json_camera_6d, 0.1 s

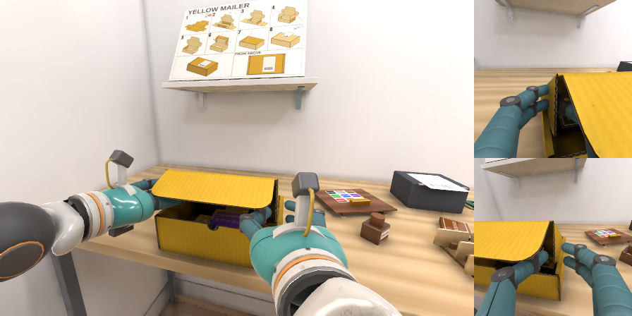R 62 87 301, 3 -8 100, 100 2 -3, 21, tips 0 -16 144, 12 21 147, -12 23 146. L -124 64 397, 42 -6 90, 90 11 -41, 0, tips 0 4 141, 12 -12 148, -12 -12 145. Base. Head 13 15. Camera 1068, 0 -97 -25
{"right": {"position": [0.062, 0.087, 0.301], "rotation": [0.017, -0.997, -0.080, 0.999, 0.019, -0.029], "gripper": 0.021, "thumb": [0.000, -0.016, 0.144], "index": [0.012, 0.021, 0.147], "middle": [-0.012, 0.023, 0.146]}, "left": {"position": [-0.124, 0.064, 0.397], "rotation": [0.078, -0.991, -0.104, 0.903, 0.115, -0.414], "gripper": 0.000, "thumb": [0.000, 0.004, 0.141], "index": [0.012, -0.012, 0.148], "middle": [-0.012, -0.012, 0.145]}, "base": [0.000, 0.000, 0.000], "head": [0.226, 0.255]}

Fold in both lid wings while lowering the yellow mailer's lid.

{"right": {"position": [0.082, 0.089, 0.293], "rotation": [0.017, -0.999, -0.044, 0.999, 0.018, -0.030], "gripper": 0.055, "thumb": [0.000, -0.037, 0.145], "index": [0.012, 0.037, 0.147], "middle": [-0.012, 0.041, 0.146]}, "left": {"position": [-0.124, 0.067, 0.398], "rotation": [0.084, -0.992, -0.097, 0.902, 0.117, -0.416], "gripper": 0.000, "thumb": [0.000, -0.005, 0.136], "index": [0.012, -0.001, 0.144], "middle": [-0.012, -0.005, 0.142]}, "base": [0.000, 0.000, 0.000], "head": [0.227, 0.257]}
